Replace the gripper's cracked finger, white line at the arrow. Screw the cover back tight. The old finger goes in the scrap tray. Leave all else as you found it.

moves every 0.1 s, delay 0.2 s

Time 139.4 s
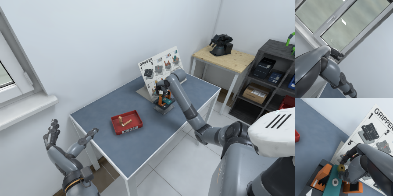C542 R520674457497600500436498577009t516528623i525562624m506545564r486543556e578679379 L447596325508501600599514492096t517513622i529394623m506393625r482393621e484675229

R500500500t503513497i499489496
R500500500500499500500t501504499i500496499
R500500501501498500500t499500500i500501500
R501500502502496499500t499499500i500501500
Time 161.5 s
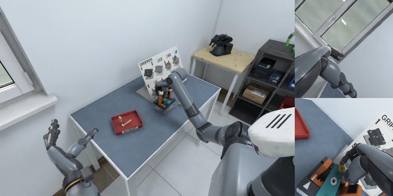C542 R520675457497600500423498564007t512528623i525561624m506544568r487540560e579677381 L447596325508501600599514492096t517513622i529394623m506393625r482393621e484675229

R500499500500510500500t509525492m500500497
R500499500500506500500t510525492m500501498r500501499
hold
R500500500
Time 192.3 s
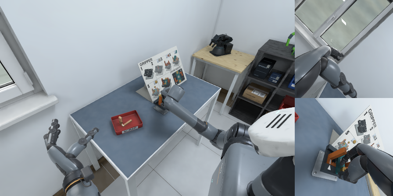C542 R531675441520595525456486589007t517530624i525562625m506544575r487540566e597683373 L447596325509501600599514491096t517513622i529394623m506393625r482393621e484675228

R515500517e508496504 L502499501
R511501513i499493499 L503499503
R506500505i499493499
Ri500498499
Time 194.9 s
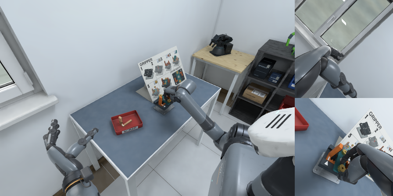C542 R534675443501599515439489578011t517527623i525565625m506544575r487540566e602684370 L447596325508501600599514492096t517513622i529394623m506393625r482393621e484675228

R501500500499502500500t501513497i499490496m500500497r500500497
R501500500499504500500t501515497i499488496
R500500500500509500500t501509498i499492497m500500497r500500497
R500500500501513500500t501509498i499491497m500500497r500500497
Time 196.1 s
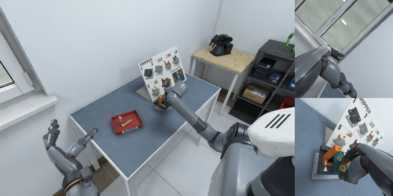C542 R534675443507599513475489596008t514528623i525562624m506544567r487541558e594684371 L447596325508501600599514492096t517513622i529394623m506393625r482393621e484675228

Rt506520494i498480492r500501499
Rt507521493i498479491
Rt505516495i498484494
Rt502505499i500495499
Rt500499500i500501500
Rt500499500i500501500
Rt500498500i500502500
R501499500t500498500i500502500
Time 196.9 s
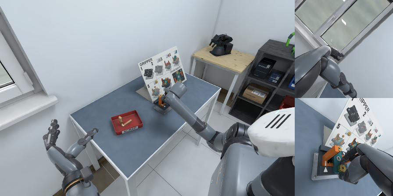C542 R534675443508599512478490597010t514528623i525563625m506545564r486543557e593684372 L447596325508501600599514492096t517513622i529394623m506393625r482393621e484675228

R500497500t501494500i501505500m500499502r500499502
R500494500t502494500i501507500m500499505r500499505
R500492499m500498507r500498506
R500492499t502498500i500503500m500499507r500498506
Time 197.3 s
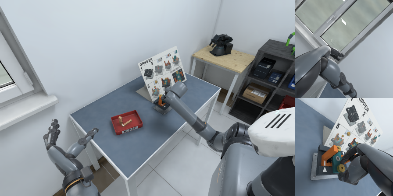C542 R534675443508599512478490597015t514524623i525567625m506544565r487542558e593684372 L447596325508501600599514492096t517513622i529394623m506393625r482393621e484675228

R500493500m500500506r500499505
Rm500501504r500500504
R500499500
hold
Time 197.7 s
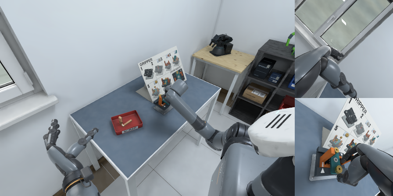C542 R534671443508599513478489597020t516521623i526572625m506543573r487540565e592683373 L447596325508501600599514492096t517513622i529394623m506393625r482393621e484675228

hold
R500488500501498500500t500494500i500506500
R500475500502496499500t500488500i501512500
R500461499504494499500
R501451500505492499500e494482523
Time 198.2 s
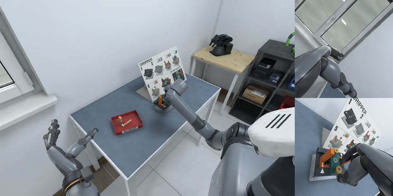C542 R534669443508599513477489597022t516520623i526573625m506544574r487540566e592683374 L447596325508501600599514492096t517513622i529394623m506393625r482393621e484675228

R508450504506488498500
R516456511508485497500
R525470518511481497500
R532485524512477497500
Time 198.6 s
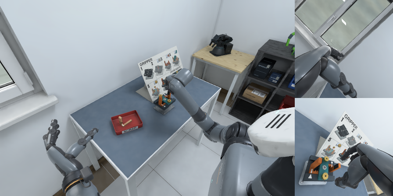C542 R535650444508597522464483592038t516509623i527583625m506544574r487540566e590676383 L447596325508501600599514492096t517513622i529394623m506393625r482393621e484675228

R537495527513477497500
R538500529513478497500
R538502529513478497500
R537501527512479497500
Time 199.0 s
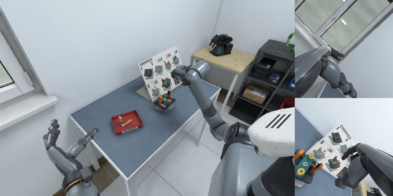C542 R548641455502592540437470571038t516509623i527584625m506544574r487540566e600675382 L447596325508501600599514491096t517513622i529394623m506393625r482393621e484675228

R528500520509485498500
R516500512505491499500
R506501505502496499500
R501500501
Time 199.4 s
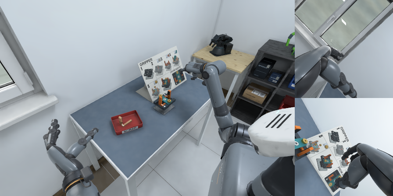C542 R563642467491584554419463545038t516509623i527584625m506544574r487540566e608676378 L447596325509501600599514491096t517513622i529394623m506393625r482393621e484675228

hold
hold
hold
hold
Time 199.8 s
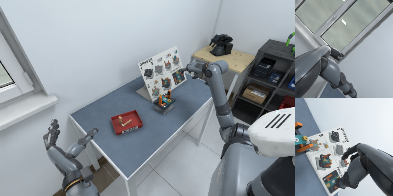C542 R565642468490583555417463541038t516509623i527584625m506544574r487540566e609675378 L447596325508501600599514492096t517513622i529394623m506393625r482393621e484675228

hold
hold
hold
hold
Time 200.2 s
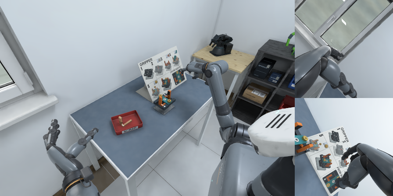C542 R564642468490583555417463541038t516509623i527584625m506544574r487540566e609675378 L447596325508501600599514492096t517513622i529394623m506393625r482393621e484675228

hold
hold
hold
hold
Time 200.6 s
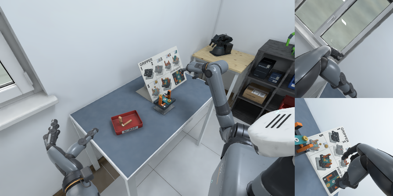C542 R564642468490583555417463541038t516509623i527584625m506544574r487540566e609675378 L447596325508501600599514492096t517513622i529394623m506393625r482393621e484675228

done
